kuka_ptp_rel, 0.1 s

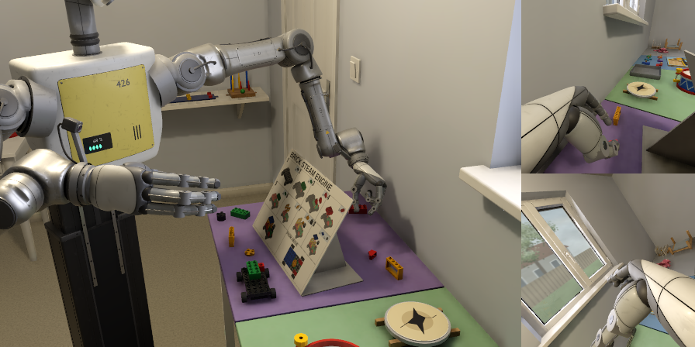R joints 34 48 -9 111 -112 41 -109, 636 -119 555, 22 94 -25, 97 -18 17, 104, tips 9 -10 133, 25 112 135, 7 113 135, -11 113 131. L joints 20 96 -89 93 60 33 63, 410 627 144, 15 -51 -84, -97 -22 -4, 17, tips 15 -26 133, 17 -71 134, 7 -47 79, -11 -44 70. Torso joints 828. Base. Camera 1247 -519 879, -69 60 -40, 67 74 -4

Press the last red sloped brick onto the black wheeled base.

L: PTP_REL {A1 1.06, A2 -3.25, A3 -1.47, A4 -5.00, A5 -3.32, A6 0.77, A7 3.51}
L: GRIP(22.9)
L: SET_thumb({thumb_x 0.2, thumb_y -1.9, thumb_z -0.1})
